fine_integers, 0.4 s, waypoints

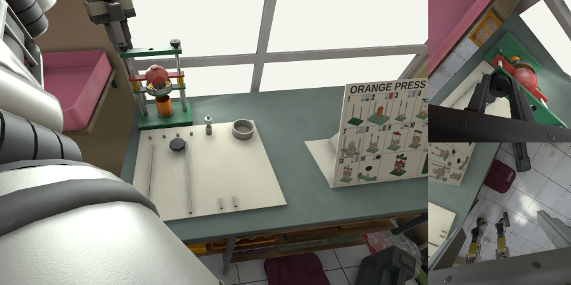R 505 -211 406, 0 0 -100, 0 -100 0, 110. L 383 667 290, 0 0 -100, 99 -16 0, 29. Base. Head 41 48. Camera 99 52 540, 50 44 -74, 66 -75 0
50505,-21092,40650,-31387,-5,-37,11000,38258,66736,28956,23870,20390,-19,2858,0,0,0,7219,8369

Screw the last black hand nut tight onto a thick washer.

50506,-21085,40686,-31387,-2,-36,11000,38283,66702,29045,24025,20213,-24,4358,9,-6,-6,7210,8371
